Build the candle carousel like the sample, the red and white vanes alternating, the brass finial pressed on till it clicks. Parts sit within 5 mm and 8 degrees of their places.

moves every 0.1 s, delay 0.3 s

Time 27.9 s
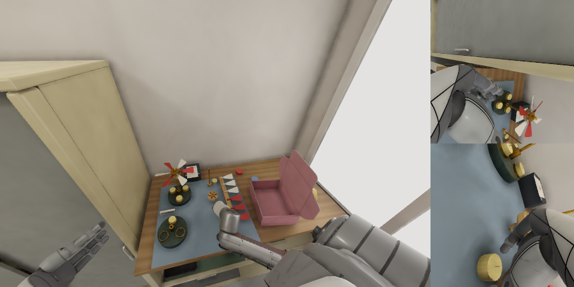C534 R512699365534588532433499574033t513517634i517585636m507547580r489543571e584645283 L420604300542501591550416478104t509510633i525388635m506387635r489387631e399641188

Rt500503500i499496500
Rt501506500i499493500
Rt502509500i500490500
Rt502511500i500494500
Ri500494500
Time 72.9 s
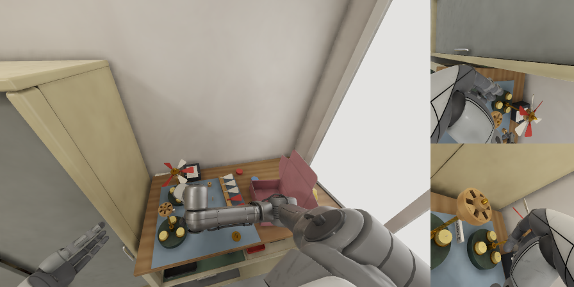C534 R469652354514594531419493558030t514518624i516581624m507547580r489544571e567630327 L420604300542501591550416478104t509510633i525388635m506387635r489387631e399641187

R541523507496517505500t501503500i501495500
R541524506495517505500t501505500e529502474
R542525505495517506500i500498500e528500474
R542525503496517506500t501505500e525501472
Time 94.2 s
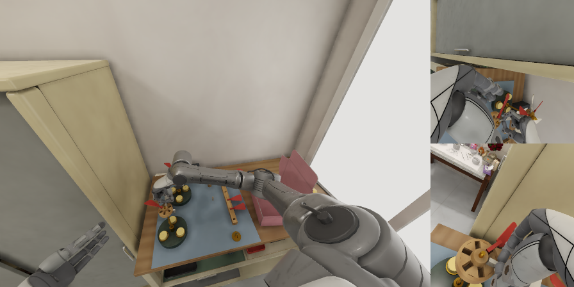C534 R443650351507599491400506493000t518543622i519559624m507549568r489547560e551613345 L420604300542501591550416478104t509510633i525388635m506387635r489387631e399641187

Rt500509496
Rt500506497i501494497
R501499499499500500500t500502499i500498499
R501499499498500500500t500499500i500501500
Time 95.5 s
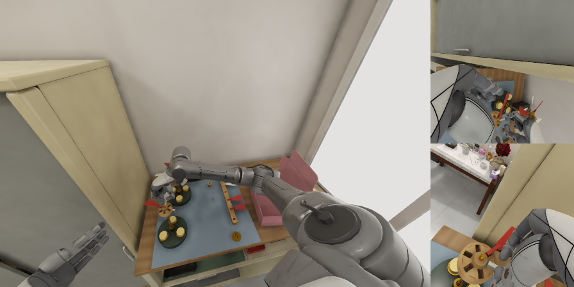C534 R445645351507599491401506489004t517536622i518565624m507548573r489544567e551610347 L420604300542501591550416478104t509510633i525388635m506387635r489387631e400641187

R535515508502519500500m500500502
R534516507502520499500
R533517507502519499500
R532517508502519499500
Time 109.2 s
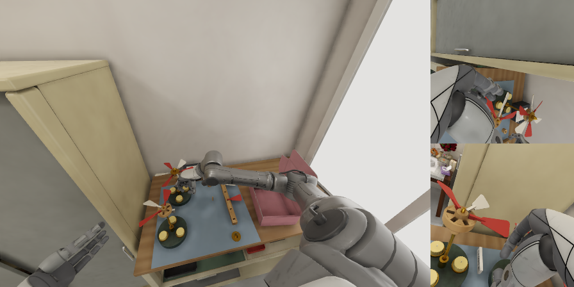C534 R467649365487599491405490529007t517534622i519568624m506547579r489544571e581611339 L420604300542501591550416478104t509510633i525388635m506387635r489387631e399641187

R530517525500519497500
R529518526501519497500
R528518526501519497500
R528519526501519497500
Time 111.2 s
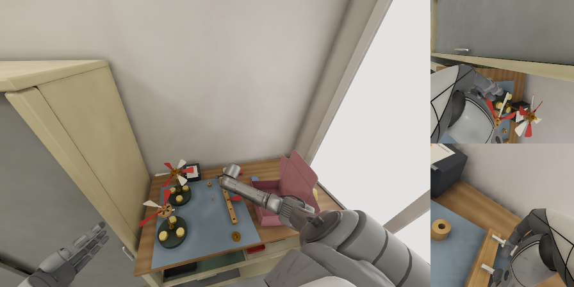C534 R518692418500600500491500600007t517534622i519568624m506547580r489544571e575629324 L420604300542501591550416478104t509510633i525388635m506387635r489387631e399641187

R500506499
R500512499
R500513498
R500511498500501500500
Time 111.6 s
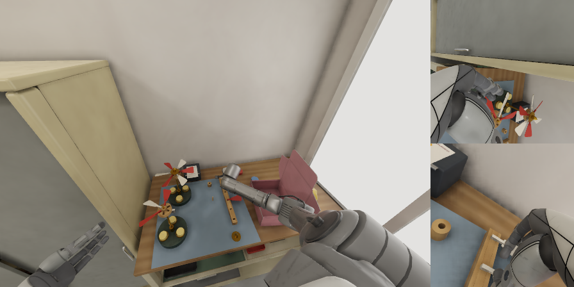C534 R518692418500600500491500600007t517534622i519568624m506547580r489544571e575630324 L420604300542501591550416478104t509510633i525388635m506387635r489387631e399641187

hold
R500501499
hold
hold
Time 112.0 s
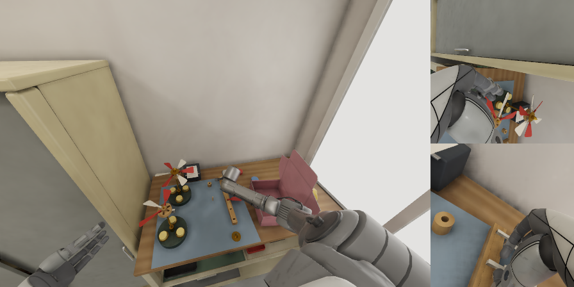C534 R518698418500600500492500600007t517534622i519568624m506547580r489544571e572631323 L420604300542501591550416478104t509510633i525388635m506387635r489387631e399641187

hold
hold
R500498499
hold
R500498499
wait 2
Rt501504500i500497500
Rt501505500i500495500
Rt501505500i500495500
Rt501505500i500495500
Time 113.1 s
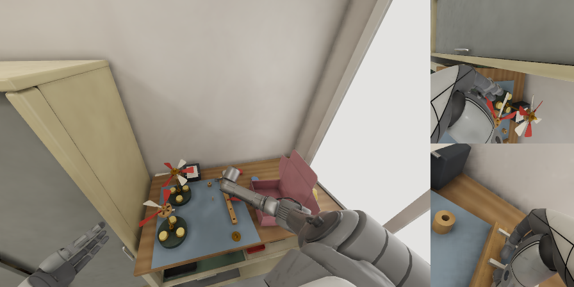C534 R517698418500600500492500600007t517534622i519568624m506547580r489544571e572631323 L420604300542501591550416478104t509510633i525388635m506387635r489387631e399641187

Rt501505500i501495500
Rt501505500i501495500
Rt500502500i500494500
Ri500499499
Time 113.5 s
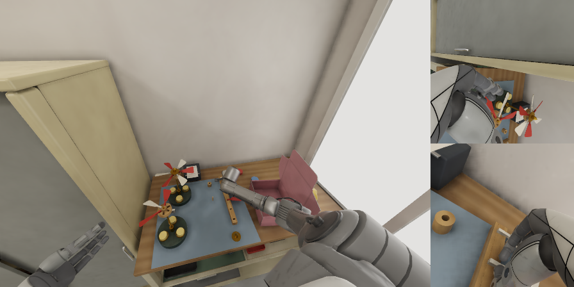C534 R517698418500600500492500600000t518540623i519563624m507547580r489544571e572631323 L420604300542501591550416478104t509510633i525388635m506387635r489387631e399641187

Rt501505498i501496497
Rt501506497m500500497r500500497
Rt501506497i501496498
Rm500500496r500500497
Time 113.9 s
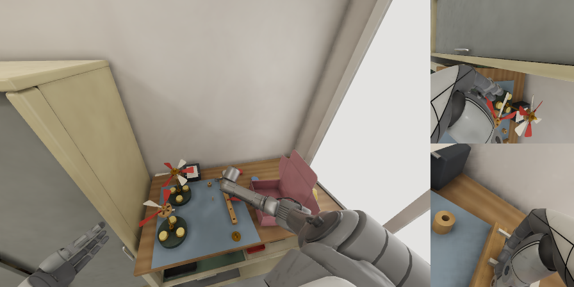C534 R517698418500600500492500600000t518542623i519559625m507547580r489544571e572631323 L420604300542501591550416478104t509510633i525388635m506387635r489387631e399641187

Ri500495498m500500497r500500497
Rt500507498m500500497r500500497
Rt501508497i501494497m500500497r500500497
R500497499
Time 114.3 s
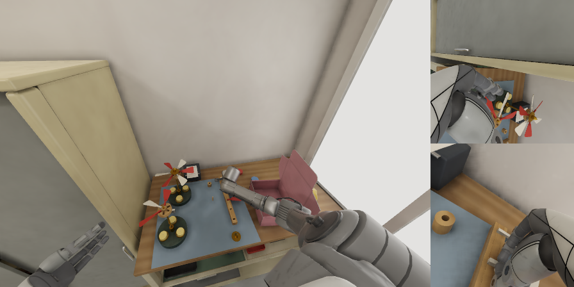C534 R517698418500600500492500600000t518543622i520559623m507547576r489544568e572631323 L420604300542501591550416478104t509510633i525388635m506387635r489387631e399641187

R500492499t501509497i501493497m500500497r500501497
R500487499
R500483499t501508497i501492496m500500497r500501498
R498479495500499500500
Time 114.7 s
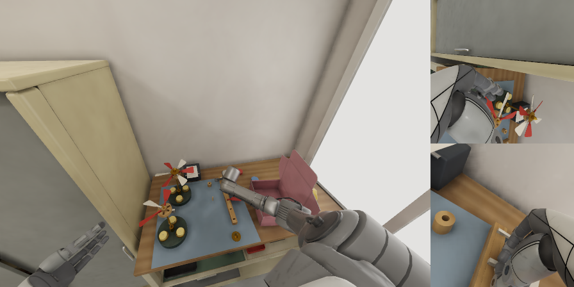C534 R517698418500600500492500600000t518543622i520559624m507547573r489544564e572631323 L420604300542501591550416478104t509510633i525388635m506387635r489387631e399641187

R494474487t501508497m500501498r500501498
R489471477499498500500e513497498
R484470468499495500500e513498496
R479471462499493499500e510499495
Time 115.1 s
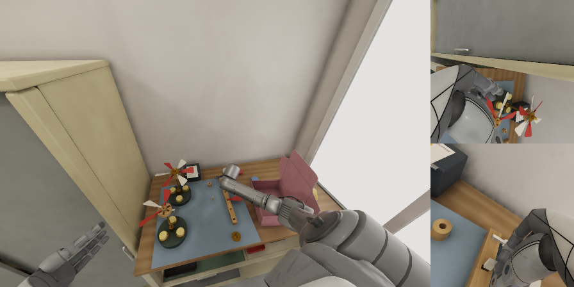C534 R517691418500600500492500600000t518544623i519559624m507547569r489545562e575630323 L420604300542501591550416478104t509510633i525388635m506387635r489387631e399641187

R476472460499493499500e505500496
R473473461499493499500e500501498
R472475462499493500500e496502500
R471476462499493500500t501508496m500501499r499501500
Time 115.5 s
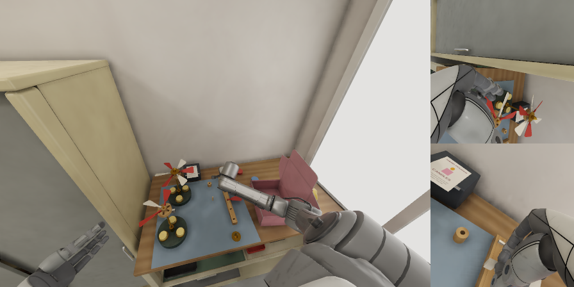C534 R511679406500600500486500599000t518544623i519559624m507548568r489546560e580629321 L420604300542501591550416478104t509510633i525388635m506387635r489387631e399641187

R470476462498493499500
R468476463498493499500
R466477463499493500500t500508497
R466477465499493500500t500508497
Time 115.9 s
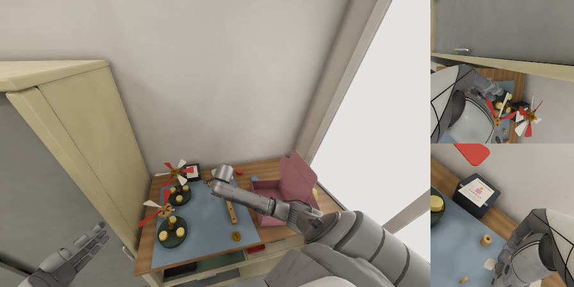C534 R499668390501600500476500597000t518544623i519559624m507548568r489546560e580631319 L420604300542501591550416478104t509510633i525388635m506387635r489387631e399641187

R465478465499493499500t500508497e474502510
R464478466499492499500t500508497
R463478468498492500500t500508497
R462479469498493500500t500508496
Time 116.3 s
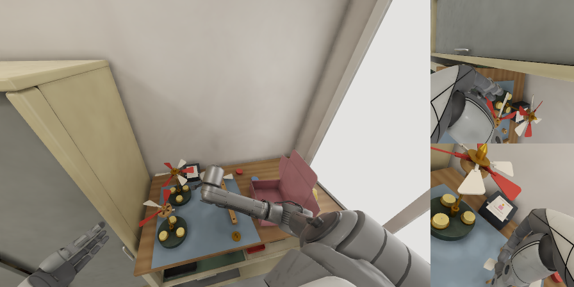C534 R485659375502600499467502594000t518544623i519559624m507549567r488547560e573633321 L420604300542501591550416478104t509510633i525388635m506387635r489387631e399641187

R461480470499493499500t500508496
R461481471499494499500t500508496
R462483473499495500500t500508497e459496506
R467487478499496500500t500508497
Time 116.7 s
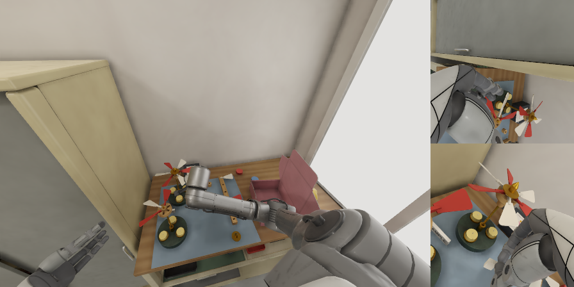C534 R470650361503600498457503590000t518544623i519559624m507549567r488547560e559633324 L420604300542501591550416478104t509510633i525388635m506387635r489387631e399641187

R476493485t500508497
R486498492t500508497
R495499497500500501500t500508497
Rt500508496
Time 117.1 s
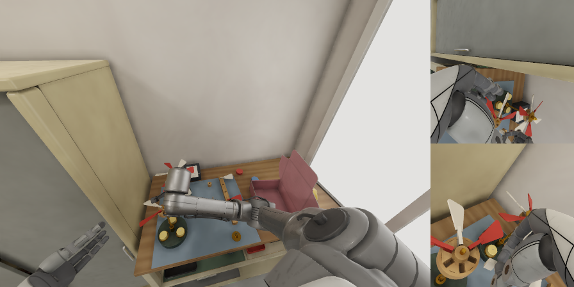C534 R454643351504600497450504586000t518544623i519559624m507549567r488547560e543633327 L420604300542501591550416478104t509510633i525388635m506387635r489387631e400641187

Rt500508496
Rt500508496
Rt500508497
Rt500508497
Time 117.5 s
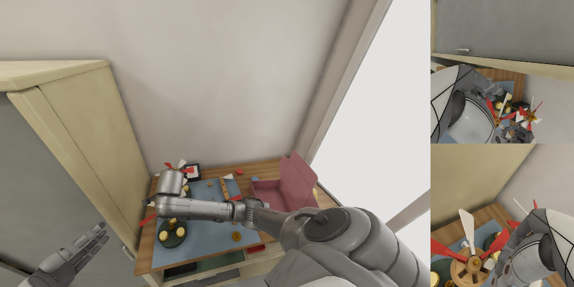C534 R450643349504600497449504586000t518544623i519559624m507549567r488547560e539633326 L420604300542501591550416478104t509510633i525388635m506387635r489387631e399641187

R502500499t500508497
Rt500508497
Rt500508496
R501499500t500508496
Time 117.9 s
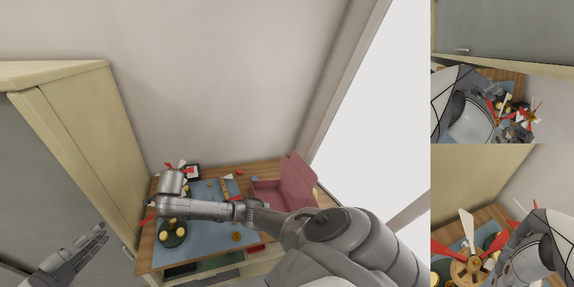C534 R450643349503600497449504586000t518544623i519559624m507549567r488547560e539633326 L420604300542501591550416478104t509510633i525388635m506387635r489387631e399641187

Rt500508496
Rt500508497
R501502499498498502500t500508497
R502505499497497504500t500508497
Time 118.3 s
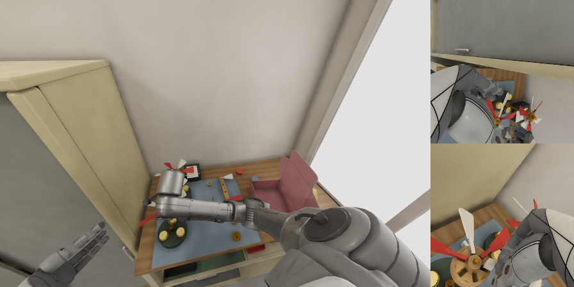C534 R450643349503600497449504586000t518544623i519559624m507549567r488547560e539633326 L420604300542501591550416478104t509510633i525388635m506387635r489387631e399641187

R502506500t500508497
R502505500t500508497
R501504499t500508496
Rt500508496
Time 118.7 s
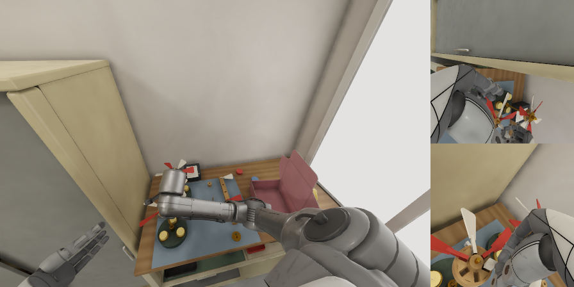C534 R450644348501600495447505585000t518544623i519559624m507549567r488547560e541634325 L420604300542501591550416478104t509510633i525388635m506387635r489387631e400641187

Rt500508496
Rt500508497
Rt499508497
R502499499503500503500t499508497
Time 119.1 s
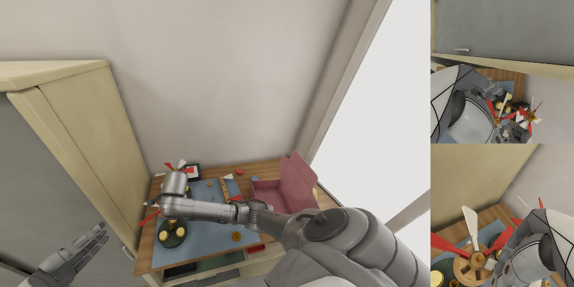C534 R450646348500600494447505585000t518544623i519559624m507549567r488547560e542634325 L420604300542501591550416478104t509510633i525388635m506387635r489387631e399641187

R503500498506499505500t499508496
R503503497t499508496
R502506498t499508497
R501506500t499508497
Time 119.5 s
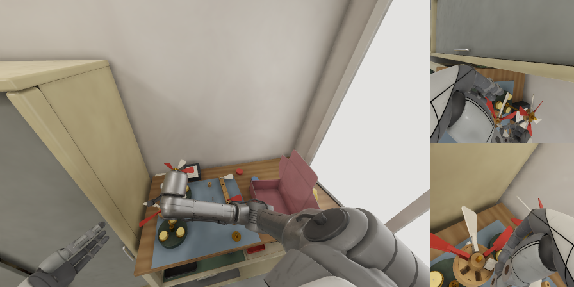C534 R450646348499600496447503585000t518544623i519559624m507549567r488547560e543635324 L420604300542501591550416478104t509510633i525388635m506387635r489387631e399641187

R501505500t499508497
R501502501500495500500t499508496
R500500501500489501500t499508496
R499499502500485501500t499508496
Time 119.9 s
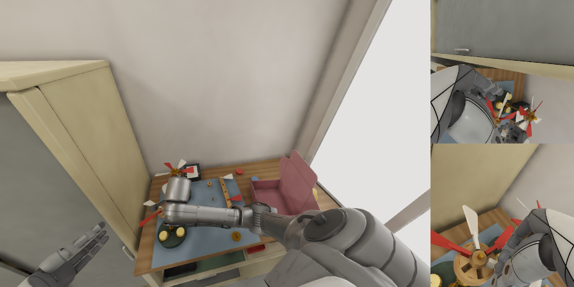C534 R450648348496600500446498584000t518544623i519559624m507549567r488547560e546636323 L420604300542501591550416478104t509510633i525388635m506387635r489387631e399641187

R499499503500483500500t499508497e513488516
R498499503500482500500t499508497
R498499503500482501500t499508497
R498499502500482501500t499508496
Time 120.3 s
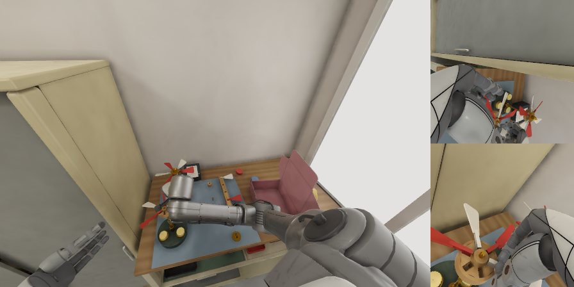C534 R450649349496600499435498576000t518543623i519559624m507549567r488547560e549634325 L420604300542501591550416478104t509510633i525388635m506387635r489387631e399641187

R497498501500483500500t499508496
R497498501500483500500t499508497
R497499501500482501500t499508497
R497499502500482501500t499508497
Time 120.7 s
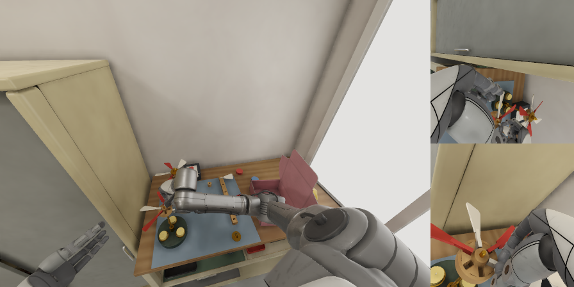C534 R448649350496600498418498557000t518543623i519559624m507549567r488547560e555629331 L420604300542501591550416478104t509510633i525388635m506387635r489387631e399641187

R497499501499483500500t499508496
R497499500499483500500t499508496
R497499500500483500500t499508496
R497499500500483500500t499508497
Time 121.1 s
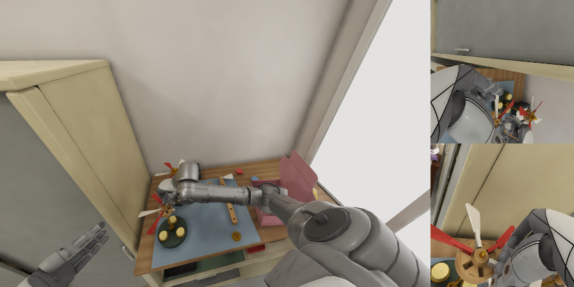C534 R447649351497600498406498534000t518544623i519559624m507549567r488547560e557623337 L420604300542501591550416478104t509510633i525388635m506387635r489387631e399641187

R497498499500483501500t499508497
R497499499500484501500t499508497
R498499499500487500500t499508496
R499499499500492500500t499508496
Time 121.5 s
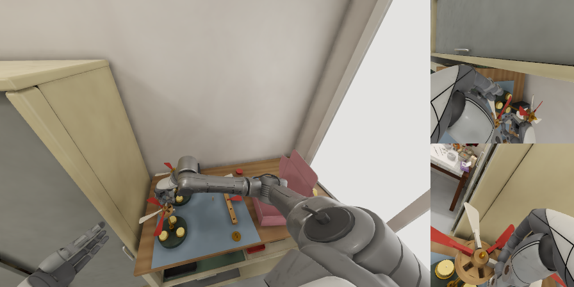C534 R445649351498600497400498509000t518543623i519559624m507549567r488547560e557616342 L420604300542501591550416478104t509510633i525388635m506387635r489387631e399641187

R500499499t499508496
Rt499508497
Rt499508497
Rt499506497i501494497
